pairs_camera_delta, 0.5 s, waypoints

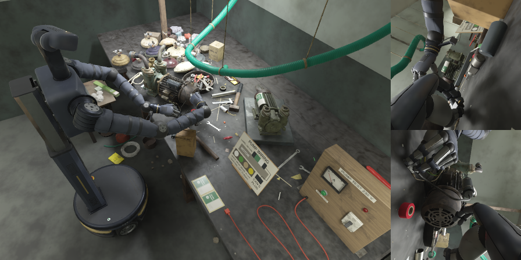R 27 -200 1604, 34 -29 89, -84 -52 15, 56, tips 15 11 124, 24 82 125, 6 82 125, -10 40 66, -21 39 59. L -110 -91 1651, 70 27 66, -70 8 71, 5, tips 15 -33 124, 24 -52 125, 5 -54 125, -10 -43 56, -22 -42 51. Base. Camera 1932, 0 -68 -73

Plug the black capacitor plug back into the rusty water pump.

R: position x=+0 y=-1 z=-1 rotation rx=-0.3 ry=-0.1 rz=-0.2 grip=+1 thumb thumb_x=+0 thumb_y=-1 thumb_z=+0 ring ring_x=+0 ring_y=+0 ring_z=-1 little little_x=+0 little_y=+0 little_z=+0 | L: position x=+0 y=+0 z=+0 rotation rx=-0.1 ry=-0.1 rz=-0.1 grip=-5 thumb thumb_x=+0 thumb_y=-23 thumb_z=-8 index index_x=-2 index_y=+9 index_z=-4 middle middle_x=+0 middle_y=+10 middle_z=-4 ring ring_x=+0 ring_y=+1 ring_z=+0 little little_x=+1 little_y=+0 little_z=+0 | base forward=+0 left=+0 turn_left=-0.1
